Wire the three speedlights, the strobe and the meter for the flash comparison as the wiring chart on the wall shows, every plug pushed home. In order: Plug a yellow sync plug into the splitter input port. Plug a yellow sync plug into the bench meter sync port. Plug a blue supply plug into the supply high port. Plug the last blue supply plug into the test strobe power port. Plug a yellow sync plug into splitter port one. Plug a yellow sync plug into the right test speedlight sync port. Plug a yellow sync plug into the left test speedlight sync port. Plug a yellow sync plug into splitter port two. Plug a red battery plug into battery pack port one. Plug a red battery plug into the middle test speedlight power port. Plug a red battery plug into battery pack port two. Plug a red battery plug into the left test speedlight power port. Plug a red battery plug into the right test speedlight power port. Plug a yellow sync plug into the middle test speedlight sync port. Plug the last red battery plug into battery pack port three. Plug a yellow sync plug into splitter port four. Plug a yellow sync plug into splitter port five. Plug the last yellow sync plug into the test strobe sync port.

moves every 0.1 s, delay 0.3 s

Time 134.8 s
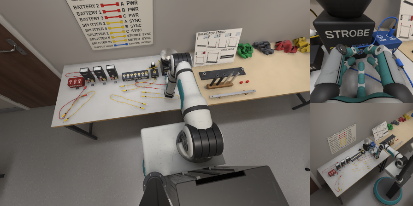C564 R538733438517526595562572469034t500475647i524492647m515520647r486520646l476492646e530617359

R502503488
R503503485
R503503483t500499500i501499500m501502500r495506501l499500500
R503503481t500497500i503499500m502503500r494508501l497499500
R504503480
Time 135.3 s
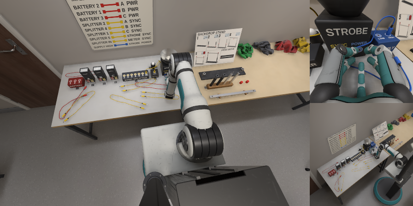C564 R539733435517526595562572469035t500475647i524492647m515520647r484521647l476492646e530616359

R503503485r494508501
Rr494508501
hold
hold
Rr494509501
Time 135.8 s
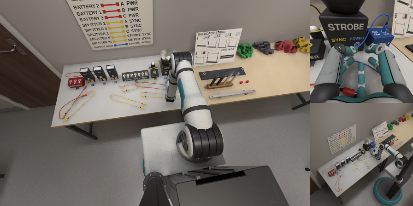C564 R540733429517526595562572470040t500472647i527491647m516523647r484522647l473491646e531615359

hold
hold
R501499495501506504500t500504500i496501500m498497500r500500501l503501500
R500494494501512509500t500504498i495502498m497496498r501498499l504501498
R498487495502518514500t500514494i481506491m488484491r511484492l518506492
R498482496504523517500t500523487i470510480m481474480r519473480l530510481
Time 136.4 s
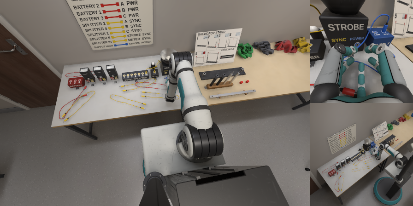C564 R540733429517526595562572469040t500472647i527491647m517523647r484522646l473491646e531615359

R498482496505525519500t500523486i470510478m481474478r519473478l530510479
R498484496507525520500t500490506i513496508m508511508r493510508l488496508
R499485496508525520500i516496509m509512509
R499486496508525520500r492511507
R499486497509525520500
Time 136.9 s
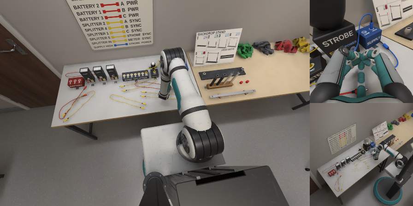C564 R540727426540530587529586457003t500489640i507497637m505507638r494507638l493497637e519607357

R499487497510524519500m501502501
R499489497510524519500i501500501m501501500r500501500l499500500
R499489497511524519500
R500489497511524519500
R500489497511523519500
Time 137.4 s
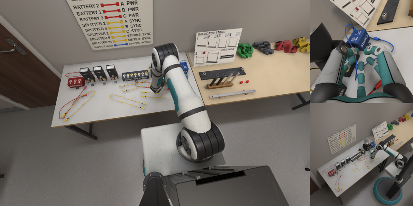C564 R540720424563536569479593471031t500477647i522493646m513518646r486519646l478493647e511600353

R500490497511523519500
R501491497511523519500
R501491498511524518500
R501490498511524518500
R501491497510524518500
